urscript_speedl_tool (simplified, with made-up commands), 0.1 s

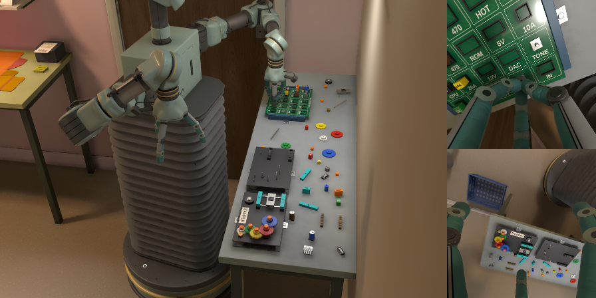R -176 843 1203, 0 100 0, 38 0 93, 142, tips 0 -82 147, 71 41 147, -71 41 147. L 164 1108 1870, 0 100 0, -14 0 -99, 0, tips 0 7 147, 7 -4 147, -7 -4 147. Base. Camera 1164, -3 59 81, 100 4 0

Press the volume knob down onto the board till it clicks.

right: speedl(in_tool([0.003, -0.004, 0.000, 0.00, 0.00, 0.00]), a=5)
right: rq_move(0)
right: set_thumb([0.000, 0.000, 0.000])
right: set_index([0.000, 0.000, 0.000])
right: set_middle([0.000, 0.000, 0.000])
left: speedl(in_tool([-0.004, 0.000, 0.034, 0.00, 0.00, 0.00]), a=5)
left: rq_move(254)
left: set_thumb([0.000, 0.000, 0.000])
left: set_index([0.000, 0.000, 0.000])
left: set_middle([0.000, 0.000, 0.000])
set_base([0.000, 0.000, 0.00])
